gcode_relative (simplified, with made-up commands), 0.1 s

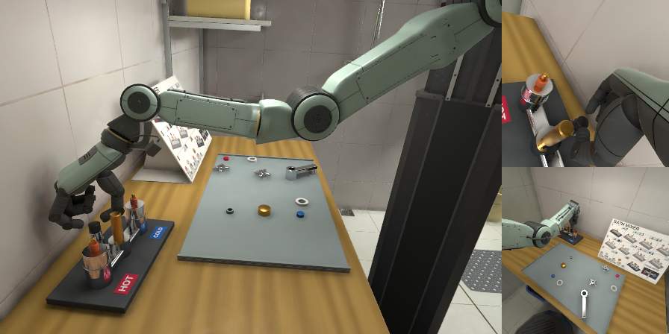R 728 -433 79, 0 0 -100, 97 -24 0, 15, tips 22 32 129, 23 80 131, 8 52 89, -13 48 80. Base. Camera 896 143 456, -67 -62 -41, -69 72 5

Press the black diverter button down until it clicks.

G91 G1 X-6.2 Y0.5 Z2.5 A0.0 B0.0 C0.0 S14.6
